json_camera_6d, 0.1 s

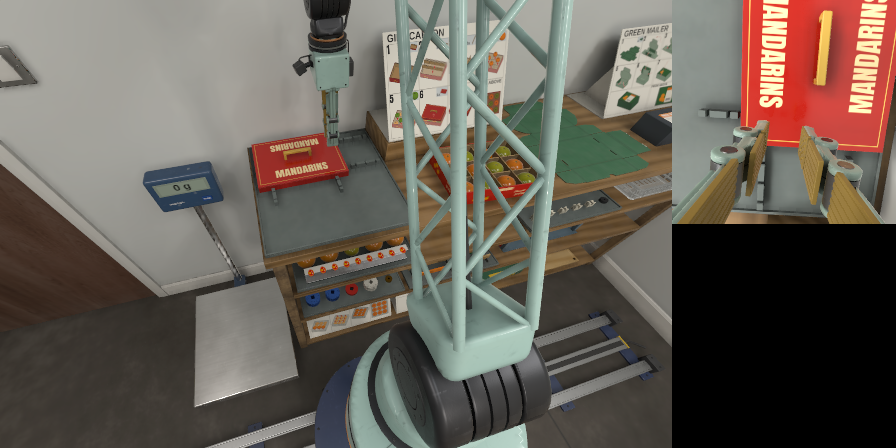R -15 -270 856, 2 62 79, -20 -77 61, 36. Camera 640, 0 -61 -79
{"arm": {"position": [-0.015, -0.270, 0.856], "rotation": [-0.980, 0.165, -0.106, -0.196, -0.771, 0.606], "gripper": 0.036}}

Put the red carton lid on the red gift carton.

{"arm": {"position": [-0.066, -0.276, 0.862], "rotation": [-0.969, 0.195, -0.151, -0.247, -0.764, 0.596], "gripper": 0.036}}
